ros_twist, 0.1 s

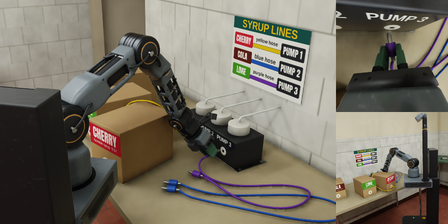R 504 -355 59, 22 -58 -79, -61 -71 35, 20. Base. Camera -749 -469 751, 90 20 -39, 22 -98 0

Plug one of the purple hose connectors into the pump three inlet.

twist: {linear: {x: -0.003, y: 0.002, z: 0.003}, angular: {x: -0.04, y: -0.08, z: -0.28}}
gripper: {position: 0.000}
cmd_vel: {linear: {x: 0.000, y: 0.000}, angular: {z: 0.00}}
